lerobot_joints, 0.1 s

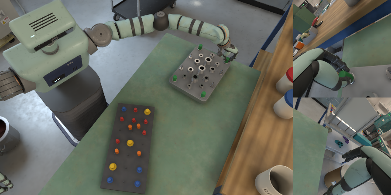R joints 155 95 -93 103 -123 116 -169, 507 -324 335, 0 0 -100, 98 -21 0, 81, tips 13 -10 103, 18 89 104, 3 90 105. L joints 72 88 -49 49 90 -71 56, 598 704 60, 1 3 -100, -62 -78 -3, 9, tips 12 -27 104, 20 -47 105, 4 -51 105. Torso joints 102. Base. Camera 845 -125 908, -37 35 -86, 68 74 1
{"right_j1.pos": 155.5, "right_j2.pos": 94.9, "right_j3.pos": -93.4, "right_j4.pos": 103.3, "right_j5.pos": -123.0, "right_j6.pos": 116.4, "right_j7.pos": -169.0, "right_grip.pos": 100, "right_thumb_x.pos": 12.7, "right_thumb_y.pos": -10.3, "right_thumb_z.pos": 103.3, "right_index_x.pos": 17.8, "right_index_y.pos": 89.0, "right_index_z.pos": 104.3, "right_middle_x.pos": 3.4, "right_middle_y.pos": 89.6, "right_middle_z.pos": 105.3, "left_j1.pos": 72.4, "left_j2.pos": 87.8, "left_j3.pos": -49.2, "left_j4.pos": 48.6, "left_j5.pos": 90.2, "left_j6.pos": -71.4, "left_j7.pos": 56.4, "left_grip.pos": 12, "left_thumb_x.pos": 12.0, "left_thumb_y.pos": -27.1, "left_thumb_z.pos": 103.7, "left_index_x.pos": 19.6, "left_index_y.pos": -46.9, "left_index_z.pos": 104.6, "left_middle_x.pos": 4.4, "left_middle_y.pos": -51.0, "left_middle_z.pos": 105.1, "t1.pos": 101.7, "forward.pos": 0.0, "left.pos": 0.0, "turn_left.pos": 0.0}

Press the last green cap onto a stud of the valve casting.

{"right_j1.pos": 155.4, "right_j2.pos": 94.5, "right_j3.pos": -93.4, "right_j4.pos": 103.0, "right_j5.pos": -123.0, "right_j6.pos": 116.3, "right_j7.pos": -169.0, "right_grip.pos": 100, "right_thumb_x.pos": 12.6, "right_thumb_y.pos": -10.3, "right_thumb_z.pos": 103.3, "right_index_x.pos": 17.8, "right_index_y.pos": 89.0, "right_index_z.pos": 104.3, "right_middle_x.pos": 3.4, "right_middle_y.pos": 89.6, "right_middle_z.pos": 105.3, "left_j1.pos": 71.8, "left_j2.pos": 87.0, "left_j3.pos": -49.4, "left_j4.pos": 48.0, "left_j5.pos": 89.9, "left_j6.pos": -70.4, "left_j7.pos": 56.1, "left_grip.pos": 0, "left_thumb_x.pos": 11.0, "left_thumb_y.pos": -42.1, "left_thumb_z.pos": 98.7, "left_index_x.pos": 19.6, "left_index_y.pos": -43.9, "left_index_z.pos": 103.6, "left_middle_x.pos": 4.4, "left_middle_y.pos": -38.0, "left_middle_z.pos": 99.1, "t1.pos": 101.2, "forward.pos": 0.1, "left.pos": 0.1, "turn_left.pos": 0.0}
